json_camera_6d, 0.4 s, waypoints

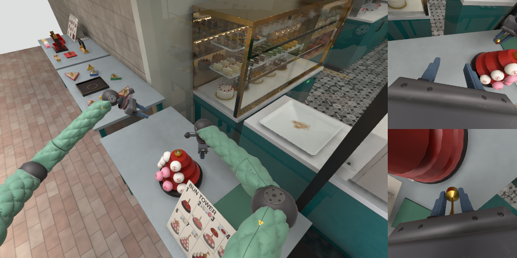R 48 142 1083, 1 72 69, 3 -69 72, 29. L -282 -95 1135, 76 34 56, 23 67 -71, 56. Base. Camera 998, -1 -72 -69
{"right": {"position": [0.048, 0.142, 1.083], "rotation": [-0.999, -0.016, 0.032, 0.034, -0.693, 0.720], "gripper": 0.029}, "left": {"position": [-0.282, -0.095, 1.135], "rotation": [0.612, -0.666, -0.427, 0.230, 0.666, -0.709], "gripper": 0.056}, "base": [0.000, 0.000, 0.000]}

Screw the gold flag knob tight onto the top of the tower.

{"right": {"position": [0.001, 0.108, 1.024], "rotation": [-0.921, 0.278, -0.272, -0.389, -0.636, 0.667], "gripper": 0.000}, "left": {"position": [-0.282, -0.095, 1.135], "rotation": [0.613, -0.665, -0.427, 0.231, 0.667, -0.709], "gripper": 0.056}, "base": [0.000, 0.000, 0.000]}
